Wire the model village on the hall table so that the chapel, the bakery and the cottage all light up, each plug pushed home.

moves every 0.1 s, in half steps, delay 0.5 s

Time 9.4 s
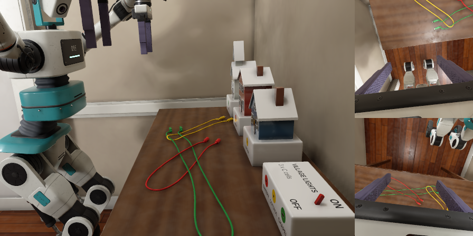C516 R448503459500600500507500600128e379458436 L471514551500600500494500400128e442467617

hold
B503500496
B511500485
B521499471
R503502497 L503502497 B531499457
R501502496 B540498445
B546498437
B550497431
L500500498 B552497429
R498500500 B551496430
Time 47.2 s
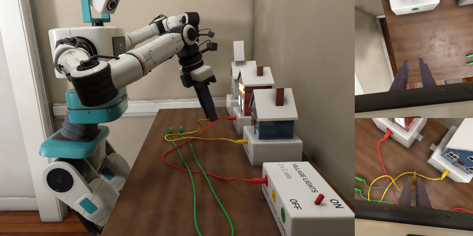C516 R525563465531594512537500407011e455521408 L518551576500600500495500400028e485486643

R493506385498516500500
R492508387498516500500
R492506387499516498500
R492506387500516498500
R492506387500514498500
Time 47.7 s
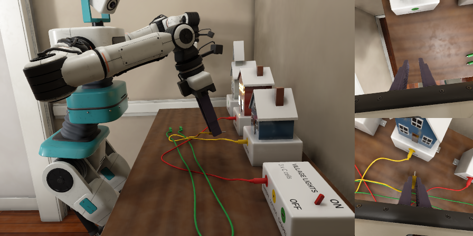C516 R524564434533594507520500402011e436516400 L518551576500600500495500400028e485486643

R494508388499514498500
R499512387499514498500
R509520395498512500500
R530534427498510500500
R548542462498508500500e554524507
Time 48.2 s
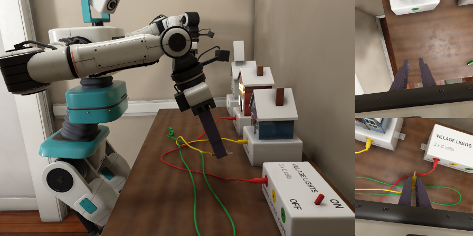C516 R522565402534594502505501400011e425511399 L518551576500600500495500400028e485486643

R549532483496506499500e550516508
R542516496
R523506499
hold
hold
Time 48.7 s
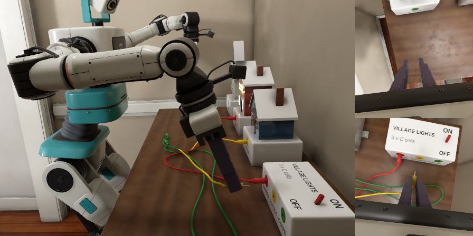C516 R526572377535594499495501400011e429514399 L518551576500600500495500400028e485486643

hold
R502500500
R506500501
R510500500
R512500501
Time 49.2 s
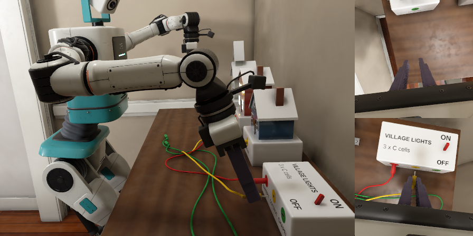C516 R533575375536593497493499400011e438517401 L518551576500600500495500400028e485486643

R510500500
R511500498
R511498498
R511500498
R512500501
R515500499500500498500
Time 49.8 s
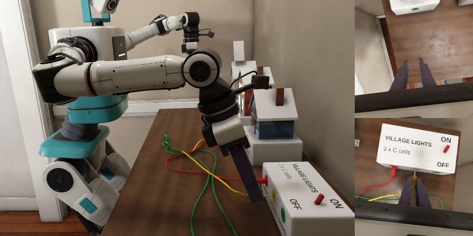C516 R535575376535593497493500400011e440517401 L518551576500600500495500400028e485486643

R516500500
R515498499
R516498500499500496500
R521498499499500494500
R525498500
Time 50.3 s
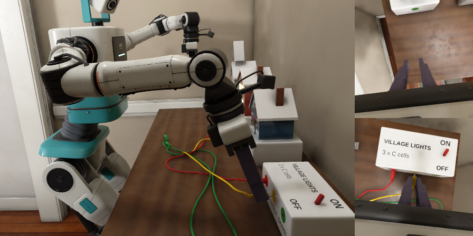C516 R537575375535594497493499400011e443518402 L518551576500600500495500400028e485486643

R523496499500500492500
R516496500
hold
hold
R508498500499500498500 L498506481500488500500
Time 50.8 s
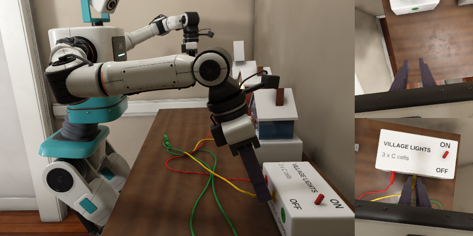C516 R538575375535594498493500400011e445518403 L518551576500600500495500400028e485486643

R502500500498500500518 L493510459500474500500
L489514444500460500500e522482458
L486514437500450500500
L486514437500446500500
L486514439500444500500
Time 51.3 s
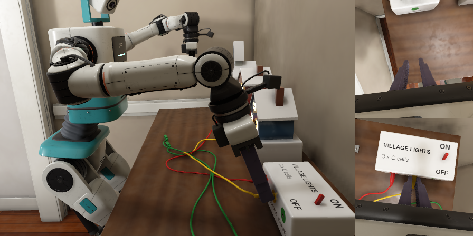C516 R539575375535594498493500400011e445519403 L518551575500600500496500400028e485486643

L487512443500444500500
L488512446498444500500
L488512448498444500500e511486455
L487512450498446500500e507482452
L489510450498446500500
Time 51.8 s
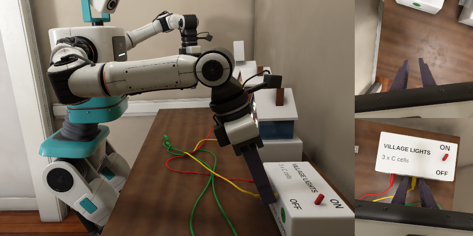C516 R539575375535594497493500400029e445518403 L515555559500600501538500408028e491483632

R498496501 L489510450500444500500
R487482503 L489510450500444500500
R474464506500498502500 L489510450498444500500
R456446518498488508500 L487512450498446500500
R444438536494478515500 L487512450500446500500
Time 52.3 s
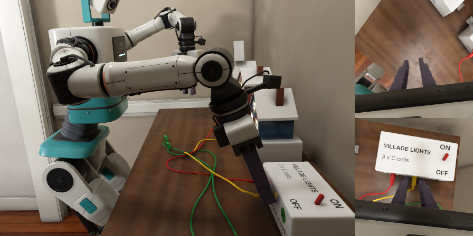C516 R539575375535593497493500400029e445519403 L511558545500600500580500440028e495479618

R440444553493468521500 L488512446500444500500
R438454567493460527500 L489512444498444500500e495488443
R441462574495458530500 L487512441498446500500
R444468577497458528500 L487512441500446500500
R448472572500462525500 L487514441500450500500
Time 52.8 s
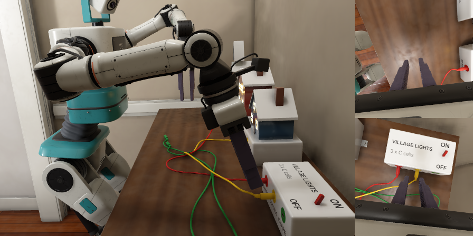C516 R532566378532595498499498400029e440516401 L508561531500600500599500489028e497477604

R454476563501468521500 L486514445499458498500
R465482549501478515500 L488510454499468498500
R477488536502488511500 L494506466498478500500
R488494518 L496504483500490500500
R497498505501498502500
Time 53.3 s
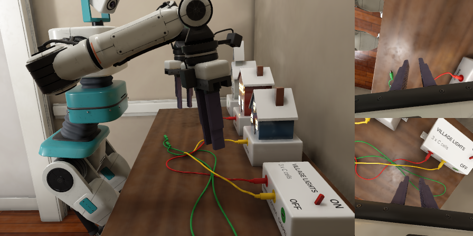C516 R516554397510599499536496407029e438512400 L505564515499600501591500541028e496475587

hold
L500500500498500500500
hold
hold
B500500499
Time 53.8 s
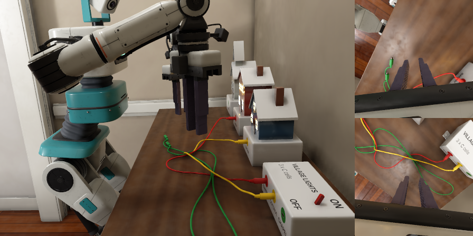C516 R508551406500600500549500413029e439511401 L503567505500600501580500560028e494476576

B500500490
B500500474
R499500498 B500500458
R497500497 L499500498 B500500445
B500500438
R498500500 B500500437
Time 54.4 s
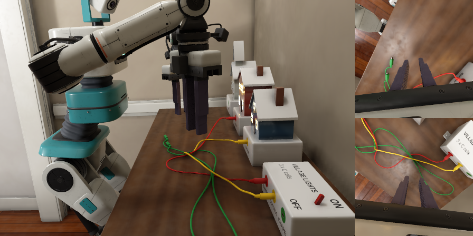C516 R508551406500600500549500413029e439512401 L503567505500600500580500560028e494476576

B500500441
L500500500 B500500451
B500500466
R502500500 B500500483
R504500501
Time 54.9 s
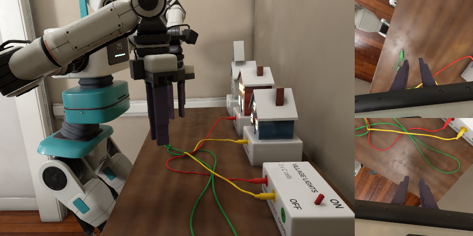C516 R485551391500600500534500406029e415511398 L497567490500600500589500546028e500476562

R503500503 L501500502
hold
R500500500
hold
hold
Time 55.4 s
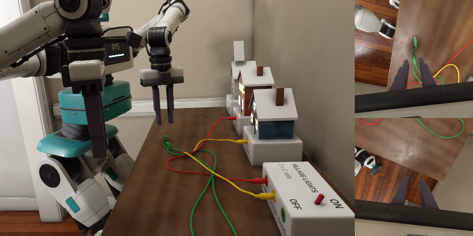C516 R460551381501600500518500402029e393511399 L488567477500600500595500531028e503476547

L500510500
L502520500
L502532500500498500500
L502540500
L502544500500498500500
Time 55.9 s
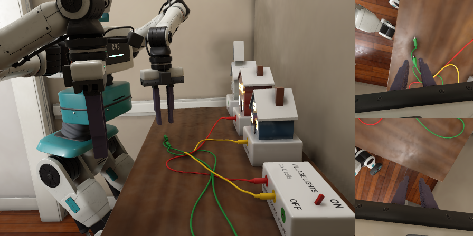C516 R461551382500600500518500402029e394512399 L488567477500600500595500531028e503476548

L502544499500498500500
L504540499500498500500
L502534500
L500526500
L500518500
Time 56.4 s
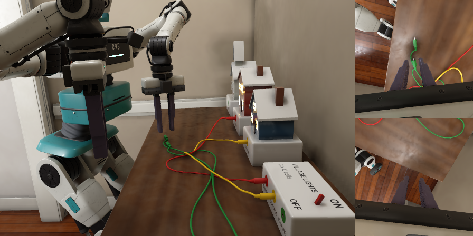C516 R461551382500600500518500402029e394512399 L489575478500600500595500532028e503479546

L500508500
hold
hold
L500500500500500500472
hold
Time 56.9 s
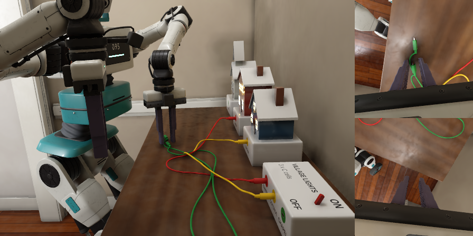C516 R461551382500600500518500402029e394512399 L489584477500600500594500533028e504485544

hold
hold
hold
hold
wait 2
R505500512504500499500 L502476492498502500500
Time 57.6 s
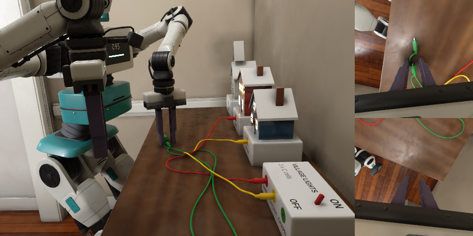C516 R461551382500600500518500402029e394512399 L489585477500600500594500533020e504485544

R511500523509500498500 L504450483496508499500
R518500537513500497500 L516432467487526495500
R523500549520500495500 L528428451478542489500
R525500551524500494500 L543442442475548486500
R523500549524500494503 L550464438475550484500
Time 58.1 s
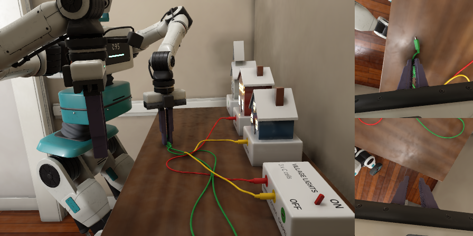C516 R461551382500600500518500402029e394512399 L489584477500600500595500533008e504485544

R524500547524500494500 L554480439476550482500
R524500547526500494500 L553488443477548478500
R522500544526500494500 L551488444475546475500
R520500544527500492500 L548490446477546474500e510510509
R520502544527500492500 L546490445478546470500
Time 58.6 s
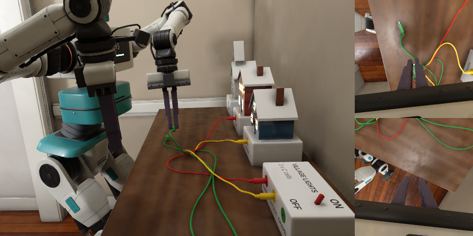C516 R467551394504598517519516403029e396513399 L497567466506598482600494501008e505480548

R520502544524500494500 L537490441479544468500
R524502547524500494500 L506492440479542466500
R523504549524500494500 L474494444480540464500
R521510548524500494500 L442496457481540460500
R520514546522500493500 L424500473483538461500
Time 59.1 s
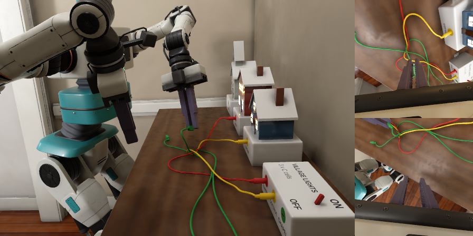C516 R473551407510591541520538410032e398515399 L511564450514590458586468461008e508484551

R515518541517500496500 L418502482486532464500
R511520531511500497500 L424502484487526468500
R507520522507500498500 L438500485489520477500
R503514513 L455500489494514484500
R501508506 L478500497
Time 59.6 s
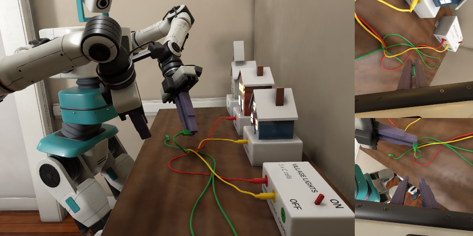C516 R479553420515578560523557421032e399518399 L506562436521574436548435441008e506484547

L494500501
R500500500
hold
hold
L500500498498500500500
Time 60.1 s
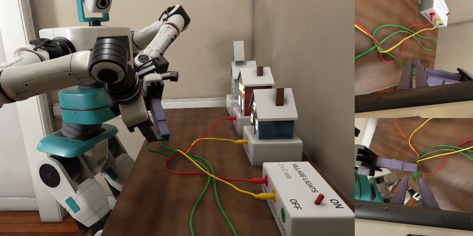C516 R481557427516573566524562426032e398520400 L489563432524562426520422441008e502484542

hold
hold
B500500503
B500500514
B500500531
R501500502 L501498502 B500500547
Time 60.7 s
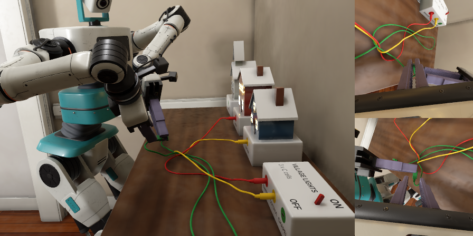C516 R481557427516573566524562426032e398521400 L489563432524562425519421441008e502485541

R503500503 L503498503 B500500557
B500500563
B500500563
B500500556
B500500544
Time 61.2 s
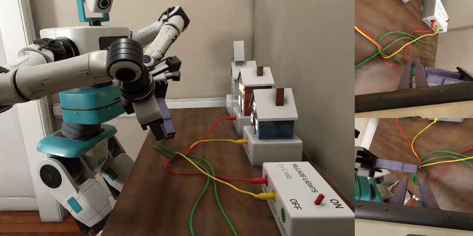C516 R488557431512573567529562427032e404520399 L495563437529562427523421443008e502485545

B500500529
R499500498 L498502500 B500500512
L497500497
R499500498 L499500498
hold
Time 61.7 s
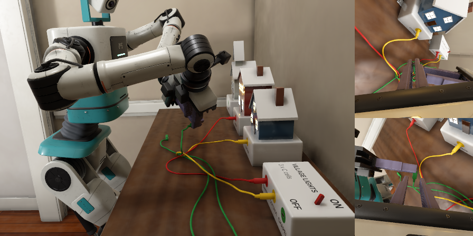C516 R510557452496573568545562436032e436521401 L516563459544562435535421450008e498485566

hold
L500500500
hold
hold
R499504504
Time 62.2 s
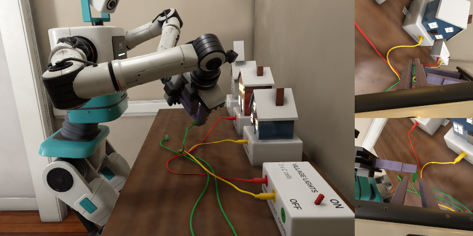C516 R512557455494573568547562437032e443521403 L518563463547562437537421451008e496485570

R498510508
R499518514
R500522516
R498520516498500500500
R499516514
R498512510
R498510508
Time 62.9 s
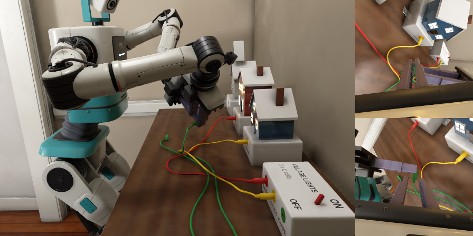C516 R512559456494573568547562437032e442521403 L518563463547562437537421451008e496485570

hold
hold
R500500500500500500468
hold
hold
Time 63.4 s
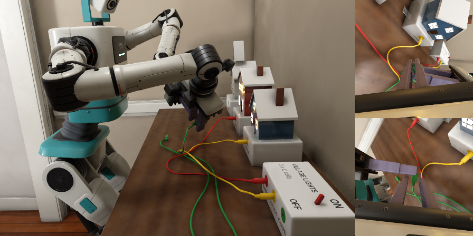C516 R512563460494574567547561437032e442522403 L518563463547562437537421451008e496485570

hold
hold
hold
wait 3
L500500500500500500520
hold
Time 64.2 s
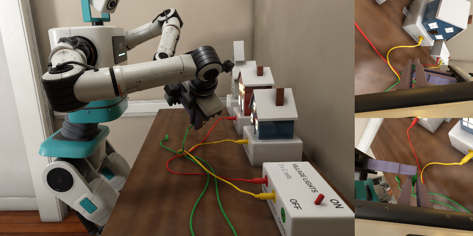C516 R512564460494574567547561437013e442522403 L518563463547562437537421451008e496485570

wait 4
L496492507
L489480522
R501500488 L479468536
R503498464496504499500 L471460542
R504496433490508500500 L472462539
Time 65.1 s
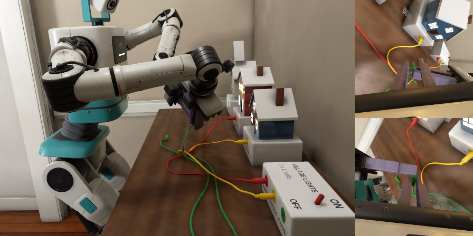C516 R512564460494574567547561437013e442522403 L518563463547562437537421451028e496485571

R507496405484512500500 L476470529
R508496389478516499500 L484484517
R508496383476518498500 L492494506
R508496383474520498500
R508498383472522495500
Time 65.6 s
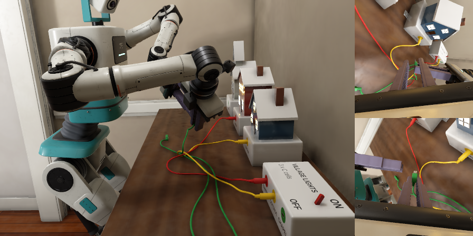C516 R512564456495574567546561436013e441522402 L514556470547562437537421451028e496479577

R506500382472524495500
R506502380473524493500
R508508381473526493500
R508512381473526491500
R508514383476524490500
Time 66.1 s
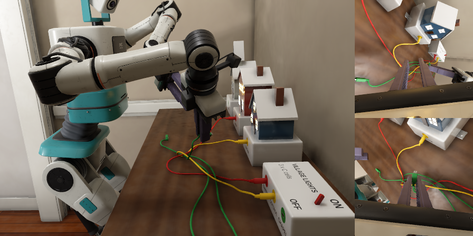C516 R514563427506586551536546419013e437517401 L510552474547562437537421451028e495475581

R508514383476524488500
R512518383478524489500
R519524385480522489500
R532532409484518490500
R548542446486514490500
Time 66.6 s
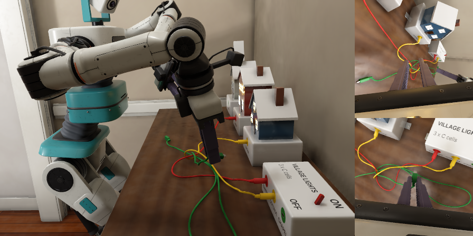C516 R517564394520595526517522404013e433514400 L510552474547562437537421451028e495475581

R555540476489510493500
R549524491
R533510498
hold
hold
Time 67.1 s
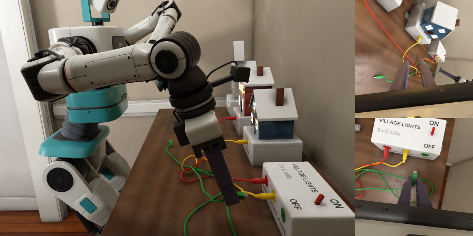C516 R522570364533594504498505400013e436516400 L510552474547562437537421451028e495475581

hold
R504500499
R509500498500500502500
R511500498
R510500500
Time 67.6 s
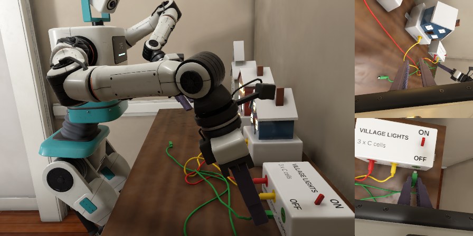C516 R532576361536593498493500400013e445519403 L510552474547562437537421451028e495475581

R511500498
R511500498
R513500499
R515498499
R516498500
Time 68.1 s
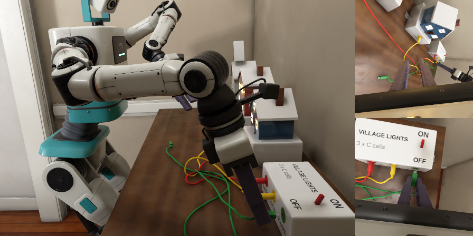C516 R533576360535594498493500400013e448519404 L510552474547562437537421451028e495475581

R521498499499500496500 L502500499
R525498498498500493500
R525496498
hold
R519496498
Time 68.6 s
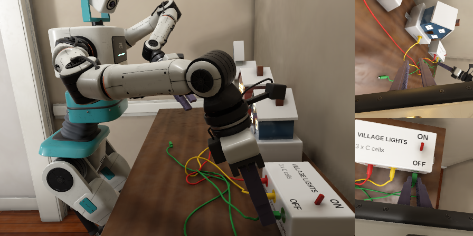C516 R535576360534594498493500400013e452519406 L510552474547562437537421451028e495475581

hold
hold
R511498498499502496500
R504500501500500498515
R502500500500500498500
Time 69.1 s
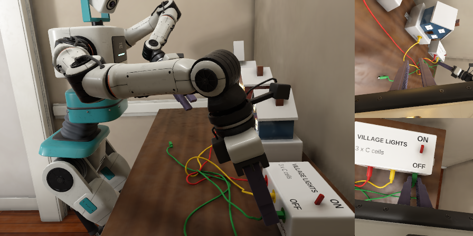C516 R536576360533594498494500400013e454519407 L510552474547562437537421451028e495475581

hold
hold
hold
hold
R498496500 L497500503
R485480503 L490500524506502501500e491478512
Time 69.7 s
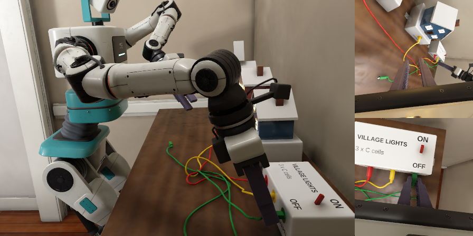C516 R536576360533594498493500400013e454518406 L510552474547562437537421451028e495475581

R471460509498498500500 L480498551514506501500e483460527
R457446535495488503500 L464496582522510501500e475442545
R449446566492474506500 L454498606532514506500e459428558
R450464589490464508500 L451500616539518507500
R456482605489460510500 L455500619543522510500
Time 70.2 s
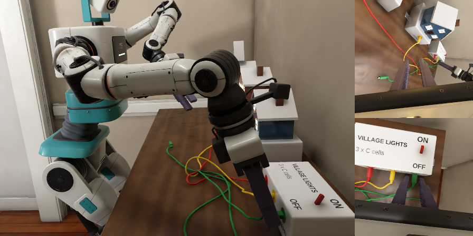C516 R536576360534594498493500400028e453519406 L510552474547562437537421451028e495475581

R464494613491456512500 L472500623544524513500
R466496613491452512500 L493498624546526513500
R466498613491448512500 L520500620546528515500
R466498613491446512500 L543500611541528518500
R468498614491446512500 L559500607538526520500
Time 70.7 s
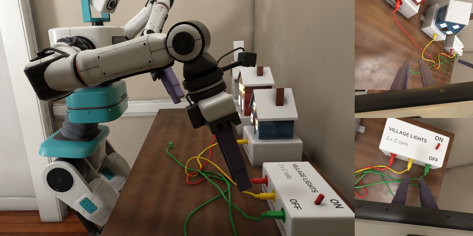C516 R525564373532595497510493401028e434515400 L500551497538577449533437430028e487459594

R467500611491444512500 L565500604535524519500
R467504611493444513500e522504501 L562500593529522515500e511526521
R468506614495444513500e536508505 L554500581524516512500
R468506614495442513500e546516507 L541500561517510508500
R467508611495444513500e553518509 L529502542509506504500
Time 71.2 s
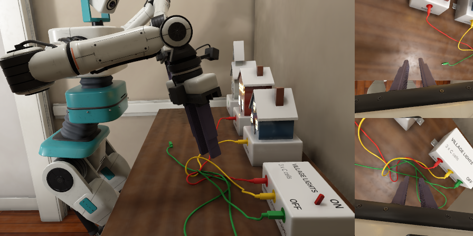C516 R515562404523597498554486417028e426511399 L501551530517596476518473405028e485461616

R467508611497446512500 L515502522506504501500
R467508611499448512500 L506500508
R467512611500452510500
R467516609500456510500 L500500500
R469524595500464508500
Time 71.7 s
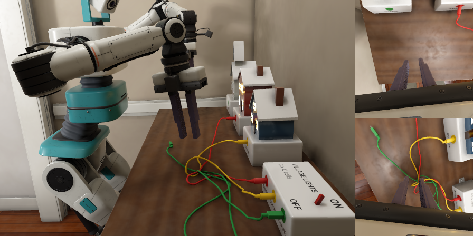C516 R505563434513599499590488457028e432513399 L515551553501600498503498400028e488468623

R475532576501472506500e550514524
R483536552501480504500e531500516
R491530531501488502500
R494518515502494500500
R499506506502498500500
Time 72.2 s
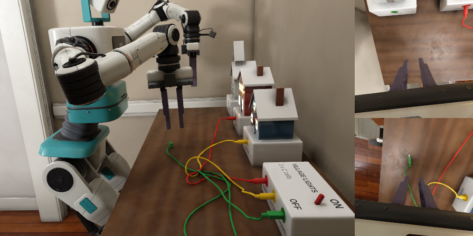C516 R495566465503600499600497504028e452520406 L517551556500600500501500400028e488469623

R500500500
hold
hold
hold
R500508500
